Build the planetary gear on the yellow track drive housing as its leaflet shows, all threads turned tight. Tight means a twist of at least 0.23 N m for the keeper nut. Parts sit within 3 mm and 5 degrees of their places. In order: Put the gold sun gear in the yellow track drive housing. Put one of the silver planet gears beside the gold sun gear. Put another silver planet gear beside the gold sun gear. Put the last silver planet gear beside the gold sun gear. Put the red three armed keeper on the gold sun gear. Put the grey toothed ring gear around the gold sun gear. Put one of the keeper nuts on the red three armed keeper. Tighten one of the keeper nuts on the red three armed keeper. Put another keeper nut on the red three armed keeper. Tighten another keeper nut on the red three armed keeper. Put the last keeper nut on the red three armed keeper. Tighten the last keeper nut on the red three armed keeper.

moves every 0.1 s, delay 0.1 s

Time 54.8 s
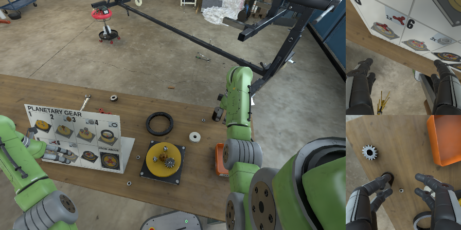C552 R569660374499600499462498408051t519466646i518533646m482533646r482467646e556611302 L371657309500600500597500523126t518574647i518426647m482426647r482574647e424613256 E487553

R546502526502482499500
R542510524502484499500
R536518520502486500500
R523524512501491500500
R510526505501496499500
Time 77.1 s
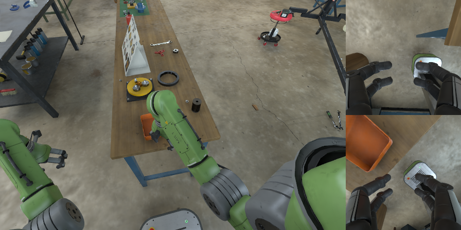C552 R491653332500600500585500447052t519466646i518534647m482533646r482467647e531613271 L377656305500600500597500523045t518530631i518470631m482470631r482530631e427615253 E487553

B495463525
B495466522
B496470520
B496474517
B497478515
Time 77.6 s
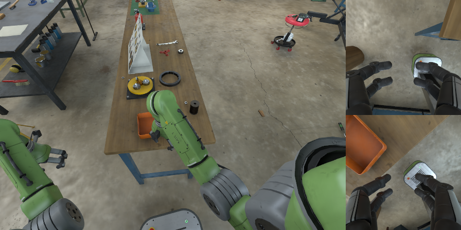C552 R491653332500600500585500447052t519466646i518534647m482533646r482467647e532613271 L377656305500600500597500523045t518530631i518470631m482470631r482530631e428614253 E487553

B497482512
B498486510
B498490507
B499494504
hold
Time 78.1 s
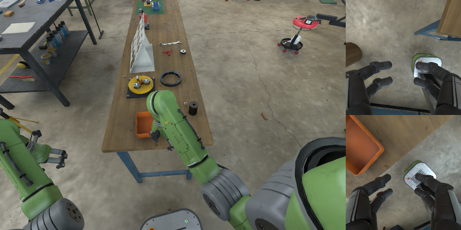C552 R491653332500600500585500447052t519466646i518534647m482533646r482467647e533613271 L377656305500600500597500523045t518530631i518470631m482470631r482530631e429614252 E487553

B500497501
B500494503
B501490506
B501486508
B501481510
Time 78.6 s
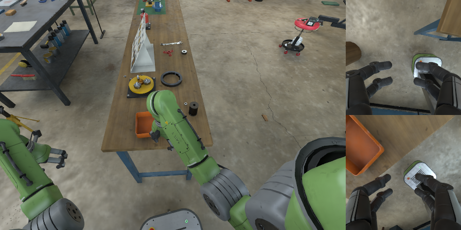C552 R491653332500600500585500447052t519466646i518534647m482533646r482467647e535613272 L378657305500600500597500523045t518530631i518470631m482470631r482530631e431614253 E487553

B501476512
B502473514
B502470517
B502466519
B502462521
